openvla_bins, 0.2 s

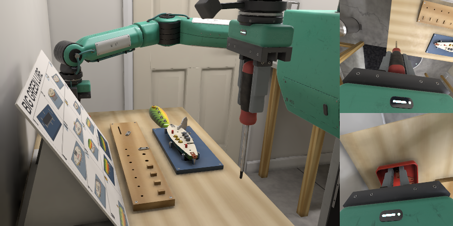R -305 19 1056, -3 94 34, 97 -6 24, 15. L 128 -19 526, -3 94 34, -26 -33 90, 29. Base. Camera 387, 3 -94 -34

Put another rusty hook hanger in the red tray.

128 127 128 128 128 128 41 128 128 128 128 128 128 43 128 128 128
